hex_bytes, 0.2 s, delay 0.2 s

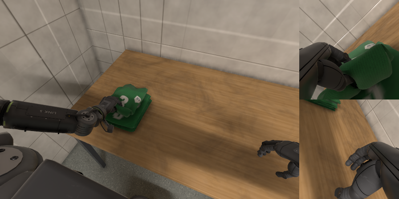R 341 428 122, 0 100 0, -33 0 94, 44, tips 12 11 104, 18 68 105, 3 68 105, -11 68 102, -23 70 92. L -148 538 401, 16 89 42, -33 45 -83, 0, tips 9 -38 102, 24 -45 105, 3 -50 106, -11 -44 103, -23 -44 92. Base. Head 22 50. Camera 1430, 0 77 64, 100 0 0

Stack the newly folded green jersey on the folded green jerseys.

80080080080080080071F80080080080080080080080080080080080080080080080786583583E7F9801FFF800800800800800800800800800800800800800800800800800800800800
